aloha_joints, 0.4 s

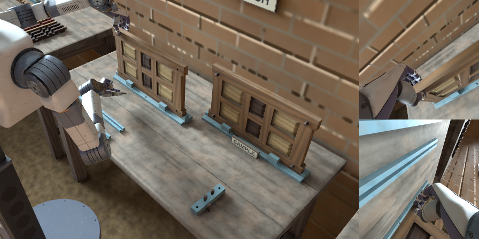R joints 10 11 -45 100 -19 -52 -42, 535 -32 65, 76 -41 -50, 32 91 -25, 5, tips 14 37 124, 24 55 125, 6 58 125, -10 43 56, -22 42 51. L joints 74 18 -65 72 50 -73 35, 702 54 284, -3 -1 -100, -97 24 3, 20, tips 15 -28 124, 21 -63 125, 4 -63 126, -13 -63 122, -28 -62 109. Torso joints 740. Base. Camera -447 -1008 1098, 63 40 -66, 55 -84 1
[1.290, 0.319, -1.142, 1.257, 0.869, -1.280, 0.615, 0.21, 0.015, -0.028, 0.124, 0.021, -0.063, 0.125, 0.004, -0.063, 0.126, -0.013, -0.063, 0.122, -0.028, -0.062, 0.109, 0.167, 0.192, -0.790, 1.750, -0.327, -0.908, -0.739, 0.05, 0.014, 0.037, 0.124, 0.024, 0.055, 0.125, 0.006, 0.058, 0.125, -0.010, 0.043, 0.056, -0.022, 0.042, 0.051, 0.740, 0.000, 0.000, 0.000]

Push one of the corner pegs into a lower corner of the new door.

[1.290, 0.317, -1.143, 1.254, 0.866, -1.281, 0.621, 0.05, 0.018, -0.062, 0.110, 0.021, -0.049, 0.121, 0.004, -0.054, 0.122, -0.012, -0.059, 0.120, -0.027, -0.059, 0.108, 0.338, 0.033, -0.924, 1.374, -0.480, -0.683, -0.795, 0.00, 0.015, 0.048, 0.120, 0.023, 0.051, 0.124, 0.006, 0.051, 0.122, -0.010, 0.044, 0.056, -0.021, 0.042, 0.051, 0.740, 0.000, 0.000, 0.000]
